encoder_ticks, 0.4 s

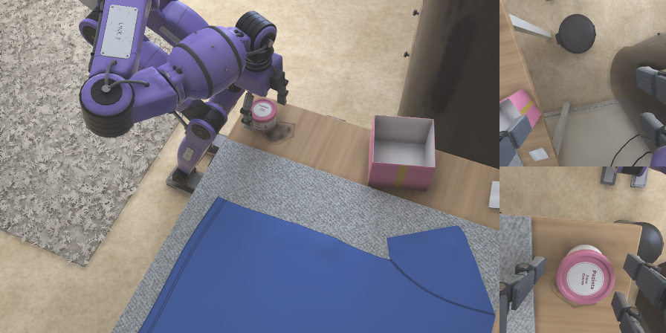R joints 47 86 -25 141 77 -87 74, 382 -244 47, 0 0 -100, 14 99 0, 94. L joints 139 59 -81 88 -70 98 -119, 613 54 328, 0 0 -100, 0 100 0, 128. Torso joints 334. Camera 796 -1045 1141, -28 49 -83, 91 42 -6
2585,3028,1765,3654,2919,1056,2893,94,3624,2715,1130,3051,1251,3161,696,128,334

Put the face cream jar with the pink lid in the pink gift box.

2585,3028,1765,3654,2919,1055,2894,54,3624,2715,1130,3051,1251,3161,696,128,334
